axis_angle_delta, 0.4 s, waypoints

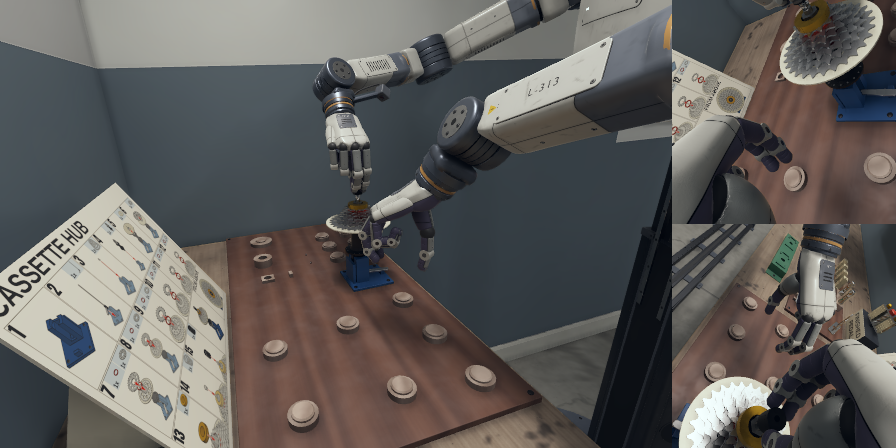R 540 14 1045, 0 1 -100, -33 94 1, 15, tips 14 29 124, 24 60 125, 6 57 126, -10 40 66, -21 39 59. L 462 177 963, 0 0 -100, -91 42 0, 61, tips 15 -8 124, 24 -85 125, 6 -85 125, -10 -40 66, -21 -39 60. Base. Camera 488 693 1210, 13 -93 -34, -99 -13 -5

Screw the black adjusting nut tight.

right position: 0.0 0.0 0.0; rotation: 0.00 -0.01 -1.00 40.7; gripper: 0.0; thumb: 0.1 0.7 -0.2; index: -0.1 -0.4 -0.1; middle: 0.0 -0.2 -0.1; ring: 0.0 0.0 -0.3; little: 0.1 0.0 -0.3
left position: 0.0 0.1 0.0; gripper: 6.2; thumb: 0.0 0.1 0.0; index: 0.0 0.0 0.0; middle: 0.0 0.0 0.0; ring: 0.0 0.0 -0.1; little: 0.0 0.0 0.0
base: 0.0 0.0 0.0
